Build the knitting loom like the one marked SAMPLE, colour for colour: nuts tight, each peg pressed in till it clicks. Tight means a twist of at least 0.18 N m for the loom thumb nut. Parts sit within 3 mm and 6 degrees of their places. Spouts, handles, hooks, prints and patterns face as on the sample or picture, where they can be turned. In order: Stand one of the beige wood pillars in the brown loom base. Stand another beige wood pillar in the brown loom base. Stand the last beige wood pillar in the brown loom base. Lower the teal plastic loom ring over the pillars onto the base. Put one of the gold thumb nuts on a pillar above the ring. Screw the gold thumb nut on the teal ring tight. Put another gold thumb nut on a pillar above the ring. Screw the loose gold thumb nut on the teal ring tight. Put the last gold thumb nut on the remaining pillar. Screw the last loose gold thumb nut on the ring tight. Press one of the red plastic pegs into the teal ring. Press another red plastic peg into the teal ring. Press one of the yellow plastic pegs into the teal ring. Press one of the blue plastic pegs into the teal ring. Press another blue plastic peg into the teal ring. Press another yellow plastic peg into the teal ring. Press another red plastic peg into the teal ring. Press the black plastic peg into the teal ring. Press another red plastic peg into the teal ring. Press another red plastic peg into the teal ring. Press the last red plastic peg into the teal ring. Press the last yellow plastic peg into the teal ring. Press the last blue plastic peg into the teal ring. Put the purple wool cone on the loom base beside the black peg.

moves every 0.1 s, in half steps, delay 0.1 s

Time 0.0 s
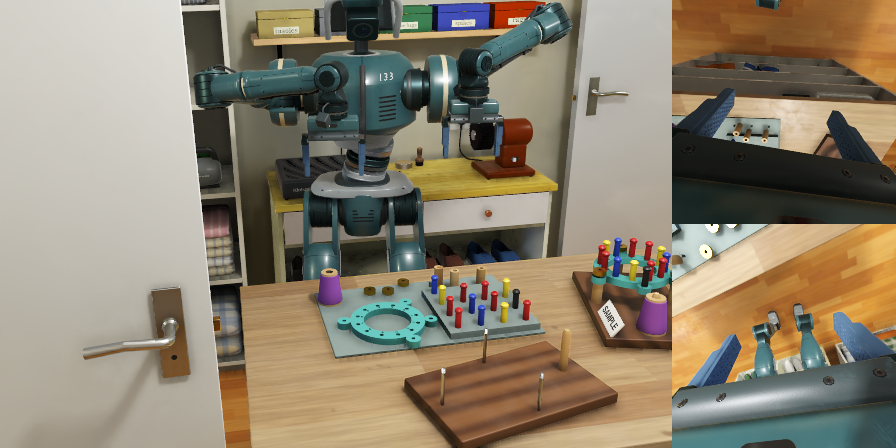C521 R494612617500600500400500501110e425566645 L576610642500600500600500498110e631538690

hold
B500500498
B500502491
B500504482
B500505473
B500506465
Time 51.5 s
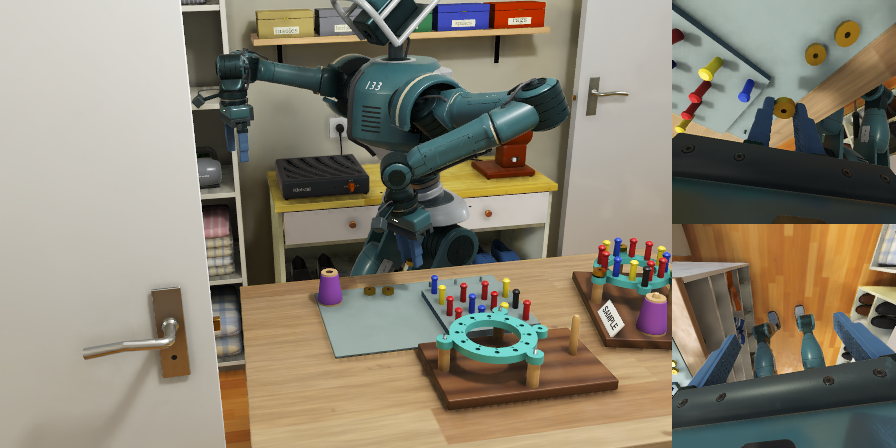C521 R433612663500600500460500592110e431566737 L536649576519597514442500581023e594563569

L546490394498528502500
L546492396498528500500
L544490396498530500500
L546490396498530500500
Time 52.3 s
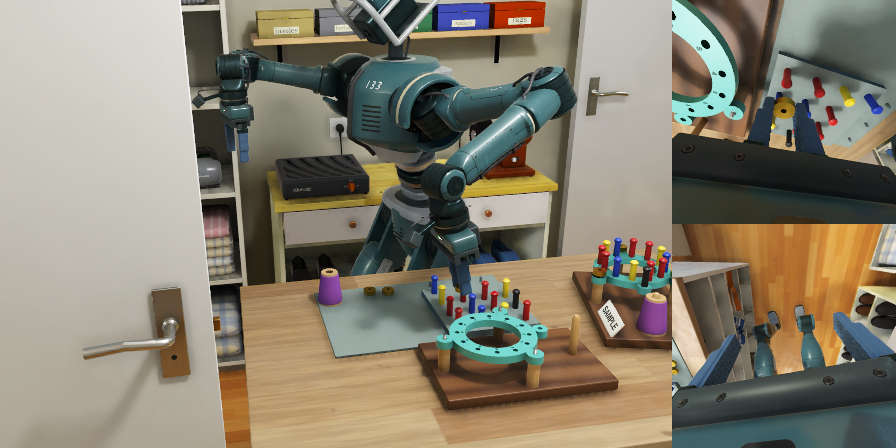C521 R433612663500600500460500592110e431566738 L555644532522597504479500598023e597560572

L544490396500530498500
L544488396500530498500
L544488396498530498500
L544490394498530498500
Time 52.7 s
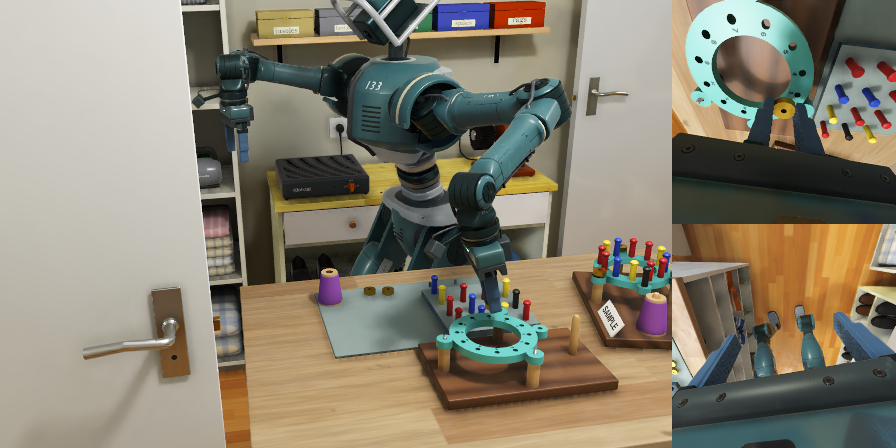C521 R433612663500600500460500592110e431566738 L563642513524597501497500600023e593565568

L542492398498528498500
L536496410498524496500
L526510440498518496500
L512522468500510498500
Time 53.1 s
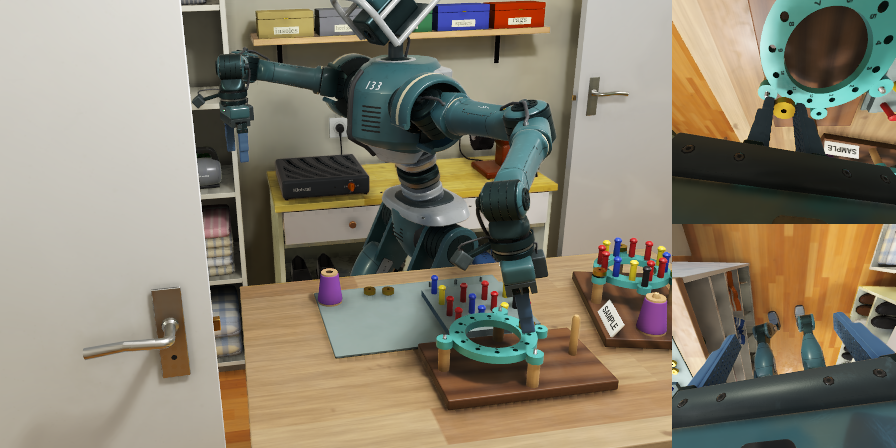C521 R433612663500600500460500592110e431566738 L573640490525597496518500598023e585575562

L504518486
hold
hold
hold
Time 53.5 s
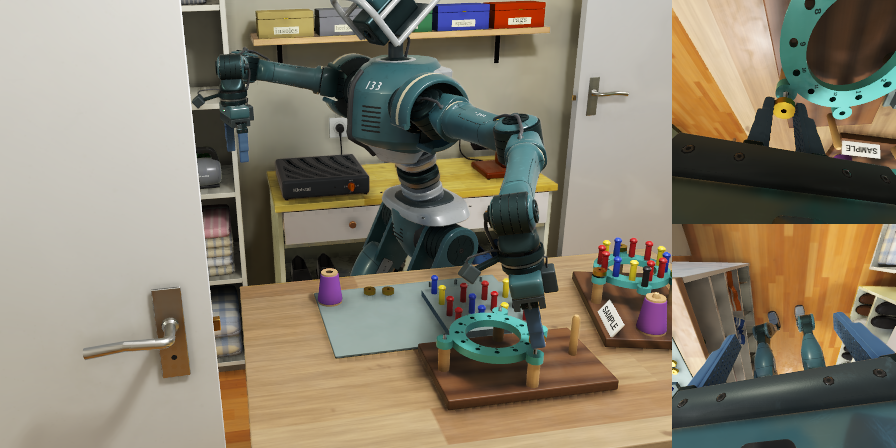C521 R433612663500600500460500592110e431566737 L575643485526597495523499597023e581579560

hold
L498504500
L498506500
L498512500
L500514500
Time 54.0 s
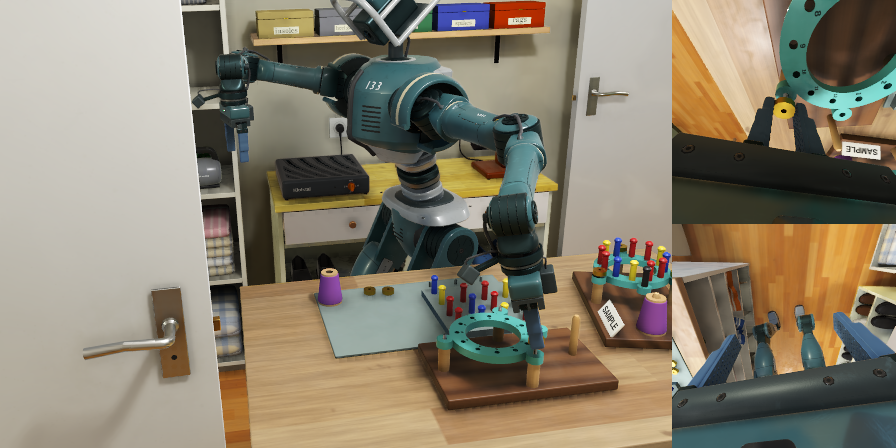C521 R433612663500600500460500592110e431566737 L575644485526597495523499597023e581579560

L500514500
L500512500
L500508500
hold
